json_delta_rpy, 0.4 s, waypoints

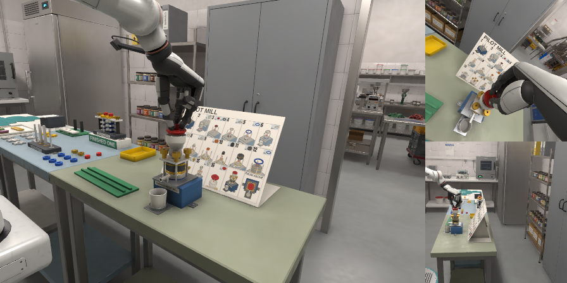R 520 -144 245, 1 0 -100, 100 1 1, 7, tips 22 53 177, 34 79 178, 9 82 178, -14 61 80, -31 59 73. Base. Camera 3 -631 371, 80 55 -25, 57 -82 5

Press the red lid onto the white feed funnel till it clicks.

{"arm": {"position": {"x": -0.2, "y": 0.3, "z": -13.0}, "grip": 0.00, "thumb": {"thumb_x": 0.1, "thumb_y": 11.1, "thumb_z": -3.2}, "index": {"index_x": -1.0, "index_y": -4.1, "index_z": -1.7}, "middle": {"middle_x": -0.4, "middle_y": -6.3, "middle_z": -2.6}, "ring": {"ring_x": -0.2, "ring_y": 0.4, "ring_z": -0.3}, "little": {"little_x": 0.7, "little_y": -0.3, "little_z": 0.0}}}
